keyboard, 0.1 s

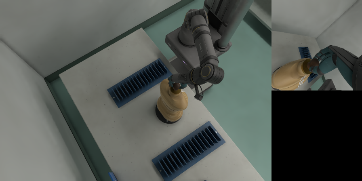R 127 897 362, -1 100 -1, -91 0 42, 24, tips 12 21 105, 18 57 105, 3 58 106. Base. Camera 1302, -6 93 36, 100 6 0

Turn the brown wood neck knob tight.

> w1 q2 x15 thumb 0 -9 4 index 0 6 3 middle -1 4 2
